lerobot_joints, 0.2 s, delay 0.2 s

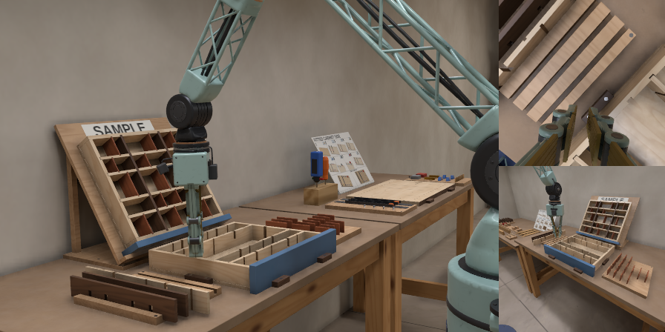R joints -2 39 108 -1 34 -33, 767 18 102, -1 -1 -100, 58 -81 0, 18. Torso joints 149. Camera -177 1108 477, 58 -81 -12, -82 -58 -2
{"j1.pos": -1.7, "j2.pos": 39.3, "j3.pos": 107.7, "j4.pos": -1.0, "j5.pos": 33.5, "j6.pos": -33.1, "grip.pos": 10, "t1.pos": 148.6}

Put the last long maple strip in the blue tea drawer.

{"j1.pos": -6.8, "j2.pos": 40.5, "j3.pos": 104.7, "j4.pos": 0.1, "j5.pos": 34.6, "j6.pos": -12.3, "grip.pos": 10, "t1.pos": 148.6}
